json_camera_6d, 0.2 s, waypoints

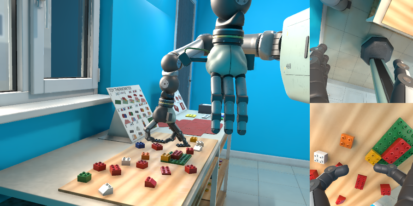R 19 156 1109, -16 98 14, 92 10 37, 44, tips 0 -32 129, 23 102 129, 0 30 130, -23 102 129. L 136 31 574, -5 99 12, 6 -12 99, 126, tips 0 76 145, 23 -74 147, 0 -74 147, -23 -74 147. Base. Camera 373, 5 -99 -12
{"right": {"position": [0.019, 0.156, 1.109], "rotation": [-0.353, -0.186, 0.917, 0.922, 0.097, 0.374], "gripper": 0.044, "thumb": [0.000, -0.032, 0.129], "index": [0.023, 0.102, 0.129], "middle": [0.000, 0.030, 0.130], "ring": [-0.023, 0.102, 0.129]}, "left": {"position": [0.136, 0.031, 0.574], "rotation": [-0.997, -0.055, 0.055, 0.061, -0.118, 0.991], "gripper": 0.126, "thumb": [0.000, 0.076, 0.145], "index": [0.023, -0.074, 0.147], "middle": [0.000, -0.074, 0.147], "ring": [-0.023, -0.074, 0.147]}, "base": [0.000, 0.000, 0.000]}

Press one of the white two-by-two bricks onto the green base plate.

{"right": {"position": [-0.014, 0.152, 1.093], "rotation": [-0.620, -0.184, 0.762, 0.771, 0.038, 0.636], "gripper": 0.044, "thumb": [0.000, -0.031, 0.129], "index": [0.023, 0.102, 0.130], "middle": [0.000, 0.030, 0.130], "ring": [-0.023, 0.102, 0.129]}, "left": {"position": [0.136, 0.031, 0.574], "rotation": [-0.997, -0.056, 0.055, 0.061, -0.118, 0.991], "gripper": 0.126, "thumb": [0.000, 0.076, 0.145], "index": [0.023, -0.074, 0.147], "middle": [0.000, -0.074, 0.147], "ring": [-0.023, -0.074, 0.147]}, "base": [0.000, 0.000, 0.000]}
